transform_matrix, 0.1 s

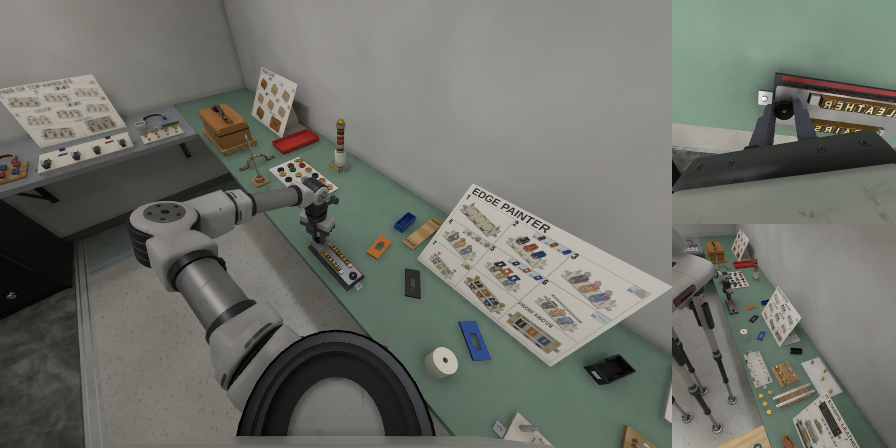R 739 62 39, 1 0 -100, -49 -87 0, 25. Base. Head 0 49. Camera 248 0 682, 66 0 -75, 0 -100 0
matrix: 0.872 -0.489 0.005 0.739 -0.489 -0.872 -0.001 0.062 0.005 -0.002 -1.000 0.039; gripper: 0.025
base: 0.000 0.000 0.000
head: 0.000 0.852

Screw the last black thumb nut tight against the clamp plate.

matrix: 0.871 -0.491 0.005 0.738 -0.491 -0.871 -0.001 0.061 0.005 -0.002 -1.000 0.040; gripper: 0.040
head: -0.001 0.851
